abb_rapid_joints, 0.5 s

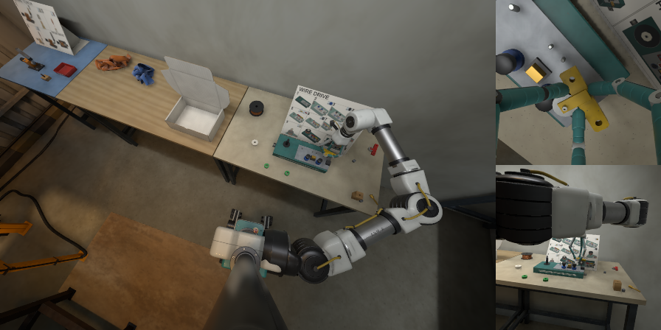R joints 109 58 -101 84 -84 92 -73, 584 -350 110, 0 0 -100, 14 -99 0, 24, tips 0 -18 198, 16 9 199, -16 10 199. Torso joints 305. Base. Camera 106 -11 955, 35 9 -93, 21 -98 -1
MoveAbsJ [108.5,58.4,-101.1,83.6,-83.7,92.2,-73.4], vmax, fine, tool0;
g_MoveTo 24.2;
Set_thumb [0.0,-17.9,198.2];
Set_index [16.1,9.3,198.7];
Set_middle [-16.3,9.8,198.9];
Set_torso [304.9];
Set_base [0.0,0.0,0.0];

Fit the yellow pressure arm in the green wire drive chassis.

MoveAbsJ [107.5,56.9,-101.9,83.8,-83.7,90.2,-83.6], vmax, fine, tool0;
g_MoveTo 9.5;
Set_thumb [0.0,-2.7,193.5];
Set_index [-3.8,-2.8,191.0];
Set_middle [3.2,-1.9,191.7];
Set_torso [306.3];
Set_base [0.0,-0.1,0.0];
